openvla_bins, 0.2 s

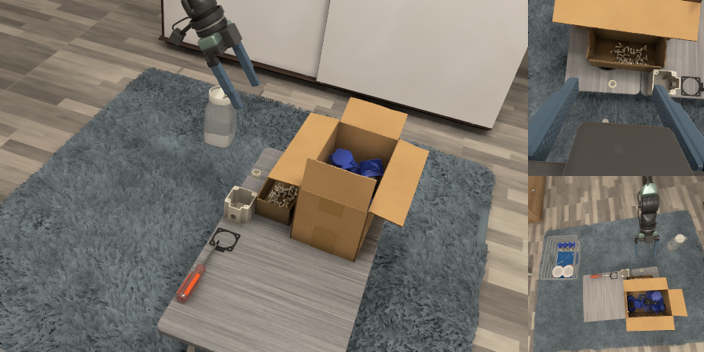R -37 -171 1165, 43 79 44, -36 60 -71, 80. Camera 1122, 9 -74 -66

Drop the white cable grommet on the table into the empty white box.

128 131 130 128 128 128 255
